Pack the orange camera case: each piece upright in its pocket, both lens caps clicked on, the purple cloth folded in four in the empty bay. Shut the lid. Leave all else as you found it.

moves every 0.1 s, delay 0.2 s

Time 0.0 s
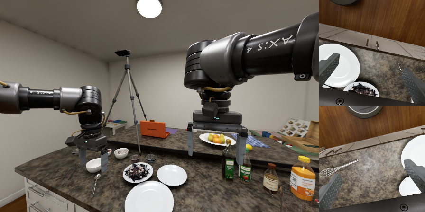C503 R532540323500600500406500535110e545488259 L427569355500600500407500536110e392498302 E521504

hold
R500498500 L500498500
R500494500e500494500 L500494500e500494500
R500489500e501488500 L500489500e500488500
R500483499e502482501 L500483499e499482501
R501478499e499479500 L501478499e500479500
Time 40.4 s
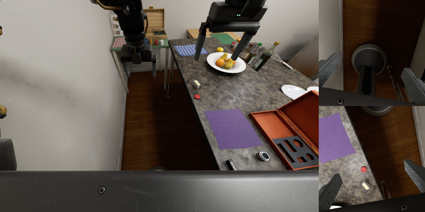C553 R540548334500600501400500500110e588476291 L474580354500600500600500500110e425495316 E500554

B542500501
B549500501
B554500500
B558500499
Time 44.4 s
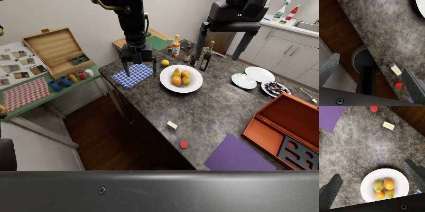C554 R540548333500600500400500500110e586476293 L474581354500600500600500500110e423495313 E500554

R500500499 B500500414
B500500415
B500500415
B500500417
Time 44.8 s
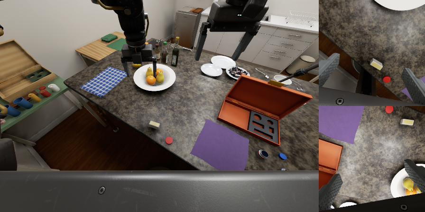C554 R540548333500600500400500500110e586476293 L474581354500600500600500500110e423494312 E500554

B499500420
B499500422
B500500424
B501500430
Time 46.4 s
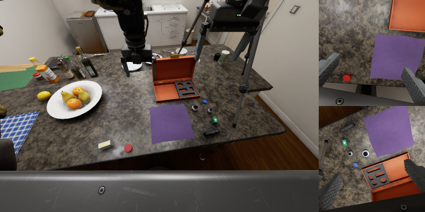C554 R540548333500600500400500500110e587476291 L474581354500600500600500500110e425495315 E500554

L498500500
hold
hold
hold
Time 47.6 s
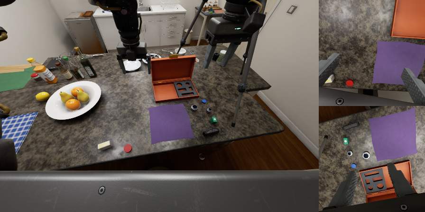C554 R543557335500600496402500482050e590480294 L467582362500600500600500500110e425496316 E500554

R514533504496480498500e501511512 L487502515
R514533503496480498500e499512513 L493501507
R515533504497480498500
R515533504497480498500
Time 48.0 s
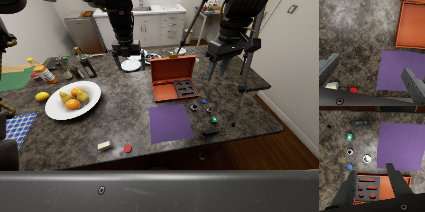C554 R549570336504599491410500456050e591485299 L460583371500600500600500500110e424499318 E500554

R516534505497480497500 L500499500
R516534505497480497500
R515533505497480496500
R515533505497480496500e499521518
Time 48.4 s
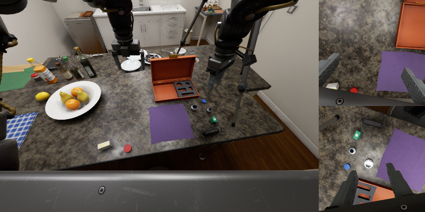C554 R555584338510599488426500433050e591491305 L460583371500600500600500500110e424500318 E500554

R515533505498480496500
R516533506498480497500
R516533506498480496500
R516533506498480496500e499524515
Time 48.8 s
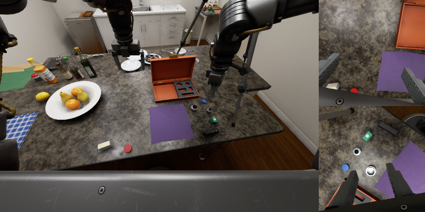C554 R561597340519598488447500415050e590499312 L459584371500600500600500500110e425500318 E500554

R515533506499480496500e501527515
R514533507500480496500
R515533507500480495500
R515533506500480495500
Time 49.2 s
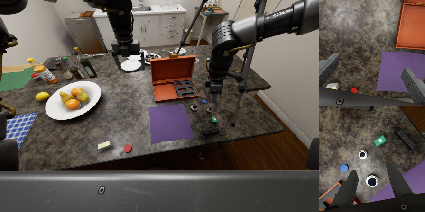C554 R567610343526596492472500404050e590507318 L459584371500600500600500500110e425500318 E500554

R515532506500481496500e504528510
R514532506500481496500e506529509
R514530507500482496500
R511523505501486497500
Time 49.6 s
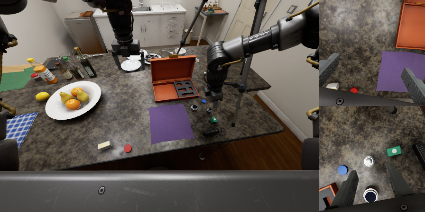C554 R573623346533594500499500400050e590517322 L460583371500600500600500500110e425500318 E500554

R507515503501490498500e504515503
R503507501
hold
R500500500
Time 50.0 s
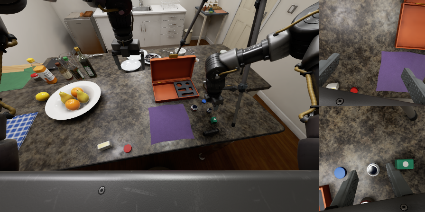C554 R577632347537593506517500401050e591525324 L459583371500600500600500500110e424499318 E500554

hold
hold
R500508500
R500517501
R500525501e501527506
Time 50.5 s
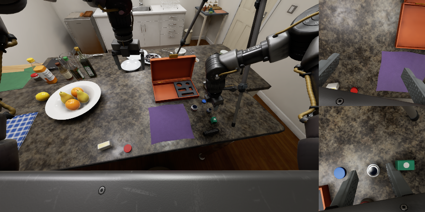C554 R577632348537593507517500402050e591526325 L459583371500600500600500500110e425499318 E500554

R500529501e502532506
R500525500e502526504
R500518500
R500509499
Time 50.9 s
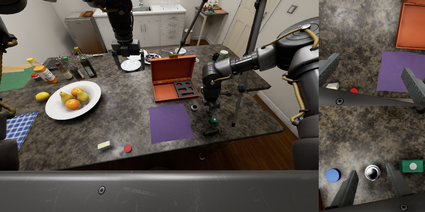C554 R577643348537593506517500401050e592535327 L459583371500600500600500500110e425500318 E500554

R500503499
hold
R500500500500500499460
R500500500500500499460
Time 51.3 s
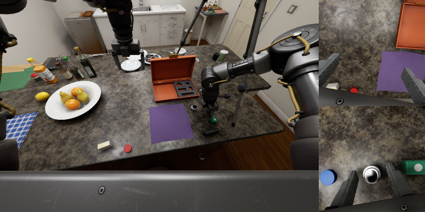C554 R577646348537593507517500402050e592539327 L459583371500600500600500500110e425500318 E500554

R500500500500500500460
R500500500500500500460
R500500500500500500467
hold
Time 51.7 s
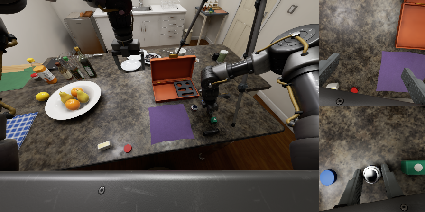C554 R577646348537593507517500402029e591539327 L459583371500600500600500500110e425499318 E500554

R500498500
R500491500
R499481501500499500500
R497470506500497500500
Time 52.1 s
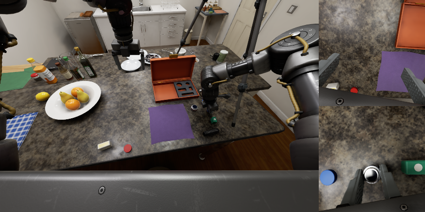C554 R577645348537593507517500402028e591539327 L459583371500600500600500500110e425499318 E500554

R494464514500493500500
R489472526500488500500
R485486535500483500500
R483497541500481500500e480497506
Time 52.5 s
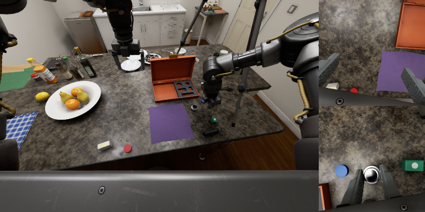C554 R576634352536593509524500403028e592532326 L459583371500600500600500500110e424500318 E500554

R482500543500480500500e484504506
R482500543500480500500e488511506
R482500542500479500500e493516505
R483499542501480500500e491515505
